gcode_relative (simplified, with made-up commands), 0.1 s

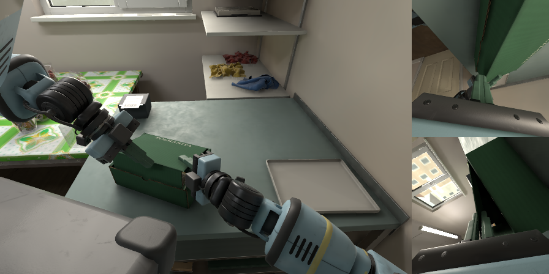R 476 -45 116, 55 81 -20, -31 -2 -95, 7. L 412 19 156, 17 -60 -78, 96 -9 27, 0. Base. Camera 115 -225 503, 76 24 -61, 30 -95 -1

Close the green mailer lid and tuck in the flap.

T1 G91 G1 X0.0 Y0.0 Z0.0 A0.0 B0.0 C0.0 S0.0
T2 G91 G1 X13.5 Y8.8 Z-0.6 A1.4 B0.9 C0.5 S0.0
